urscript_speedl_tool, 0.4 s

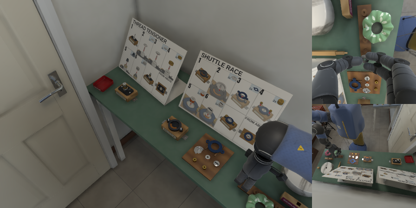R 290 848 359, 3 100 6, -76 7 -65, 4, tips 0 -15 159, 15 13 160, -15 9 160. Base. Camera 930, -5 76 65, 100 6 0

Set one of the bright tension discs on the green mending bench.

speedl(in_tool([-0.009, -0.004, -0.089, 0.50, -0.12, -1.27]), a=5)
rq_move(255)
set_thumb([0.000, 0.003, -0.001])
set_index([0.000, 0.000, 0.000])
set_middle([0.000, 0.000, 0.000])
set_base([0.000, 0.000, 0.000])
